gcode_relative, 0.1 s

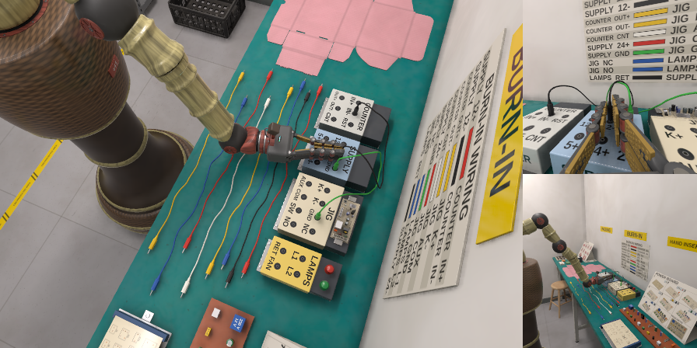R 825 -165 83, 100 -4 0, -4 -100 1, 10. Base. Camera 711 -588 895, -8 38 -92, 99 11 -5

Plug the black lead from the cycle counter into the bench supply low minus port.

G91 G1 X-0.6 Y0.4 Z-1.7 A0.0 B0.0 C0.0 S0.1
